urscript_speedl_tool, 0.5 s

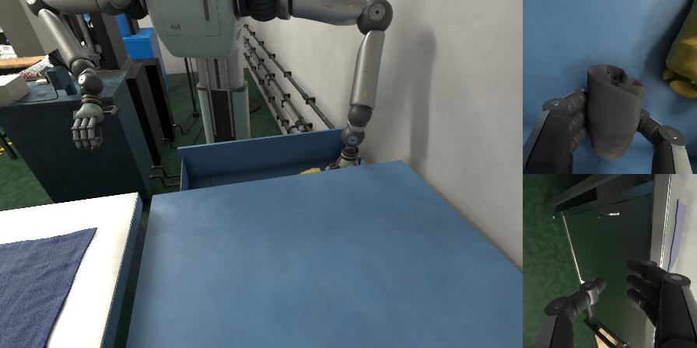R -586 480 774, 12 64 -76, 10 -77 -64, 27, tips 0 -14 145, 23 31 147, 0 31 147, -23 31 147. L 308 702 792, 2 100 -3, -35 3 94, 27, tips 0 27 145, 23 -16 146, 0 -17 147, -23 -15 146. Base. Camera 1378, -1 62 78, 100 2 0

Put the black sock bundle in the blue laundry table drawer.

speedl(in_tool([0.000, 0.000, 0.000, 0.00, 0.00, 0.00]), a=5) # right
rq_move(199) # right
set_thumb([0.000, 0.000, 0.000]) # right
set_index([0.000, 0.000, 0.000]) # right
set_middle([0.000, 0.000, 0.000]) # right
set_ring([0.000, 0.000, 0.000]) # right
speedl(in_tool([0.000, 0.000, 0.000, 0.00, 0.00, 0.00]), a=5) # left
rq_move(79) # left
set_thumb([0.000, 0.063, 0.002]) # left
set_index([0.000, -0.074, 0.002]) # left
set_middle([0.000, -0.077, 0.002]) # left
set_ring([0.000, -0.077, 0.004]) # left
set_base([0.000, 0.000, 0.000])
